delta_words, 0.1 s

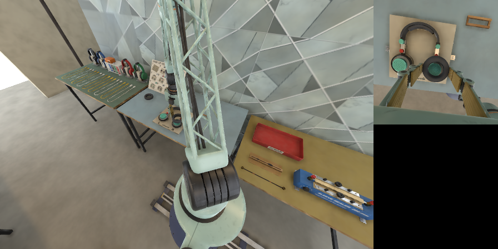R -72 694 689, 1 100 1, 86 0 -52, 91. Base. Camera 792, 0 75 66, 100 0 0

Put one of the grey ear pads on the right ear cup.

R left 8 down 11 near 8 tipnear 1 tipleft 1 close 4 B500500500
